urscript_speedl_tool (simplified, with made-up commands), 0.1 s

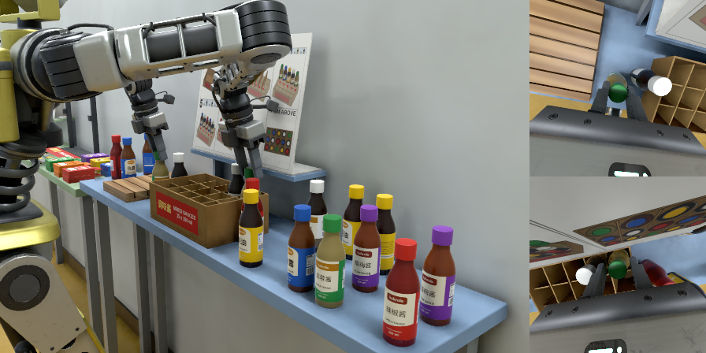R -30 244 1090, 20 97 16, 62 0 -79, 42. L -289 250 1327, 20 97 16, 62 0 -79, 29. Base. Camera 390, 0 23 97, 100 0 0

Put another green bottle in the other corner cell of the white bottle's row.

right: speedl(in_tool([0.004, -0.001, -0.004, 0.00, 0.00, 0.00]), a=5)
right: rq_move(158)
left: speedl(in_tool([0.004, 0.000, -0.007, 0.00, 0.00, 0.00]), a=5)
left: rq_move(255)
set_base([0.000, 0.000, 0.00])
